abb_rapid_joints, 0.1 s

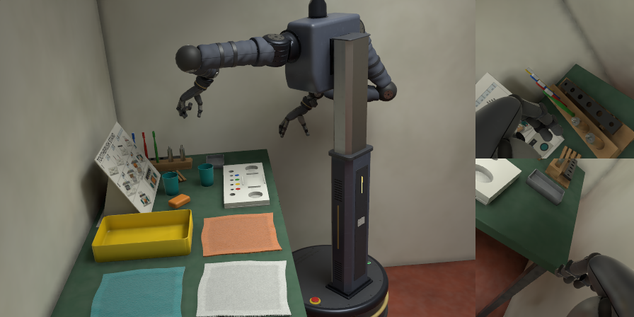R joints -21 29 -40 132 4 -60 4, 249 -60 84, 0 0 -100, 71 70 0, 96, tips 15 -12 123, 21 106 124, 4 106 125, -13 107 122, -28 104 102. L joints 105 74 -126 129 41 -76 104, 450 362 253, 0 0 -100, -79 -62 0, 45, tips 15 -17 124, 23 -76 126, 6 -78 125, -10 -40 66, -21 -39 60. Torso joints 839. Base. Camera -1300 1572 906, 71 -59 -38, -66 -75 -7
T_ROB_R: MoveAbsJ [-21.0,29.3,-40.1,132.3,4.1,-60.4,4.4], vmax, fine, tool0;
T_ROB_R: g_MoveTo 96.0;
T_ROB_R: Set_thumb [15.0,-12.0,123.1];
T_ROB_R: Set_index [21.1,105.7,124.2];
T_ROB_R: Set_middle [4.0,106.3,125.3];
T_ROB_R: Set_ring [-12.5,106.7,121.6];
T_ROB_R: Set_little [-28.1,104.4,102.2];
T_ROB_L: MoveAbsJ [105.2,73.9,-126.5,128.6,41.3,-76.3,104.5], vmax, fine, tool0;
T_ROB_L: g_MoveTo 45.4;
T_ROB_L: Set_thumb [15.3,-16.9,124.3];
T_ROB_L: Set_index [23.4,-76.4,125.7];
T_ROB_L: Set_middle [6.0,-78.3,125.4];
T_ROB_L: Set_ring [-10.1,-39.7,66.3];
T_ROB_L: Set_little [-21.3,-39.1,59.7];
Set_torso [838.6];
Set_base [0.0,0.0,0.0];

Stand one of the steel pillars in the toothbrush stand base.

T_ROB_L: MoveAbsJ [102.1,69.5,-125.5,123.5,42.8,-78.4,111.9], vmax, fine, tool0;
T_ROB_L: g_MoveTo 36.8;
T_ROB_L: Set_thumb [15.3,-22.9,123.3];
T_ROB_L: Set_index [23.4,-70.4,124.7];
T_ROB_L: Set_middle [6.0,-73.3,124.4];
T_ROB_L: Set_ring [-10.1,-40.7,65.3];
T_ROB_L: Set_little [-21.3,-39.1,58.7];
